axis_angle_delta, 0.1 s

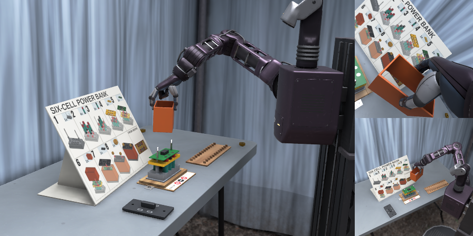R 486 -145 208, 0 0 -100, 100 2 0, 60, tips 13 4 105, 20 77 105, 6 77 105, -8 36 47, -18 35 43. Base. Camera 386 1247 505, 4 -97 -23, -100 -5 3

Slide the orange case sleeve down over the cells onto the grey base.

position: -0.5 5.8 2.4; rotation: 0.01 0.01 -1.00 10.5; gripper: 4.5; thumb: 0.0 2.0 -0.2; index: -0.1 -1.0 0.0; middle: 0.0 -1.0 -0.1; ring: 0.0 -0.1 0.1; little: 0.0 0.0 0.0
base: 0.0 0.0 0.0
